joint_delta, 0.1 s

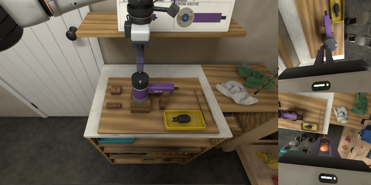R joints 128 64 -97 96 110 -115 -145, 403 -373 391, 0 0 -100, 0 -100 0, 32. L joints 100 5 -91 67 99 -94 -29, 516 -3 247, 0 0 -100, -100 0 0, 8. Torso joints 402. Base. Head 0 52. Camera 145 0 564, 62 0 -79, 0 -100 0

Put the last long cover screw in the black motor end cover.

R500500500500500500500468 L495502499507497505503492 B500500500 E500499
